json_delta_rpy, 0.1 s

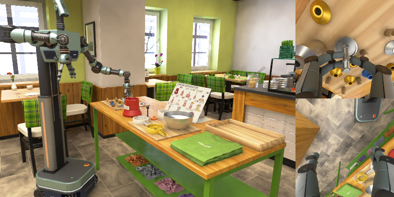R 392 -430 388, 0 0 -100, 0 100 0, 126, tips 0 -75 146, 12 74 147, -12 74 147. L 427 515 79, 0 0 -100, 0 -100 0, 9, tips 0 19 129, 12 -8 131, -12 -6 131. Base. Camera 1304 -1661 562, -28 94 -21, 96 29 0

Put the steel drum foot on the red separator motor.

{"left": {"position": {"x": 0.0, "y": -0.1, "z": 1.0}, "grip": 0.00, "thumb": {"thumb_x": 0.0, "thumb_y": -1.7, "thumb_z": 0.9}, "index": {"index_x": 0.0, "index_y": 1.6, "index_z": 0.5}}}
